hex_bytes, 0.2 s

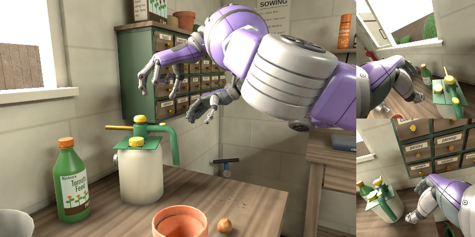R 65 161 786, -53 71 -46, -65 0 76, 70, tips 15 4 125, 21 89 125, 4 89 125, -12 90 122. L -50 51 597, -31 93 18, 91 23 33, 58, tips 15 -10 124, 23 -84 126, 6 -83 125, -10 -40 66. Camera 388, 0 20 98, 100 2 0

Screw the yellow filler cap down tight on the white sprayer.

done
